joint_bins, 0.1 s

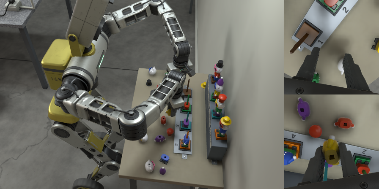R joints 103 27 -102 98 -79 83 40, 436 -78 122, 0 0 -100, -49 87 0, 25. L joints 109 29 -110 98 105 -78 1, 449 106 122, 0 0 -100, -89 -46 -1, 41. Torso joints 350. Base. Camera 432 -844 1110, -11 64 -76, 99 17 0

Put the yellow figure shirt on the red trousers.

127 117 132 113 129 132 96 45 129 140 122 139 123 132 135 96 128 128 128 128
